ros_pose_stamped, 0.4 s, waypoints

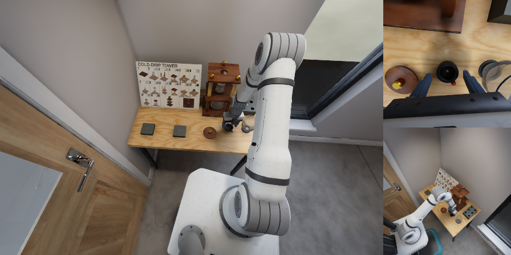R 534 72 48, -1 -1 -100, 37 -93 0, 72. Camera -11 169 844, 50 14 -85, 27 -96 0
pose: {position: {x: 0.5340, y: 0.0716, z: 0.0478}, orientation: {x: 0.982, y: 0.189, z: -0.004, w: 0.003}}
gripper: {position: 0.0717}

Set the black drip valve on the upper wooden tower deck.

pose: {position: {x: 0.5349, y: 0.0714, z: 0.0286}, orientation: {x: 0.980, y: 0.197, z: 0.000, w: 0.002}}
